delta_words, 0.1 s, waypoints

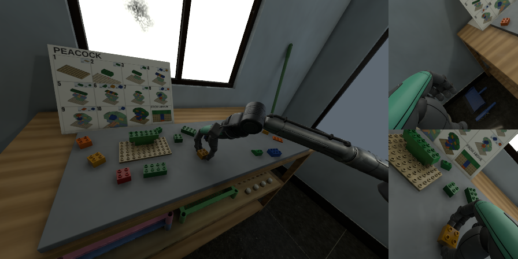R 92 307 355, 0 100 0, -58 0 82, 35, tips 15 21 125, 24 70 126, 7 71 125, -10 40 66, -21 39 60. L -478 126 -80, 0 100 -1, 37 -1 -93, 53, tips 15 -13 125, 21 -81 125, 4 -81 126, -12 -82 122, -27 -84 109. Base. Head -28 12. Camera 343, 10 52 85, 98 -18 0

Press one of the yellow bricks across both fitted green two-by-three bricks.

R right 0 cw 1 close 21t500506500i500492500m500493500r500501499l500500500 L up 1 tipaway 0 open 1t500500500i500500501m500500500r500500500 B500500500 E503499
